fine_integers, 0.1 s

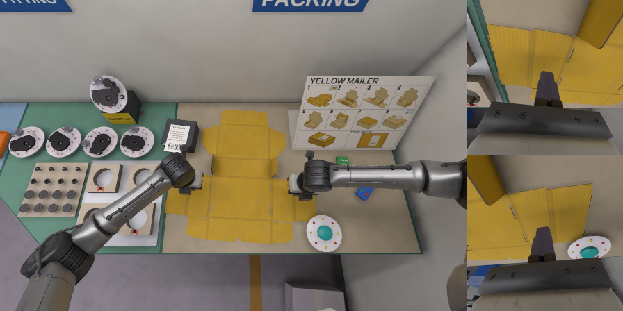R 334 -257 85, 2 6 -100, -24 -97 -6, 0. L 423 93 85, -1 -6 -100, -26 -96 6, 0. Base. Head -11 69. Camera 215 -11 834, 36 -7 -93, -20 -98 0
33361,-25714,8508,-30601,3689,-144,0,42340,9344,8498,30535,-3995,-36,0,0,0,0,-1990,11985

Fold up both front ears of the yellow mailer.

28068,-25493,6447,-30895,3217,-34,8,37586,11663,6454,30734,-4461,-11,0,-12,7,1,-2018,11972
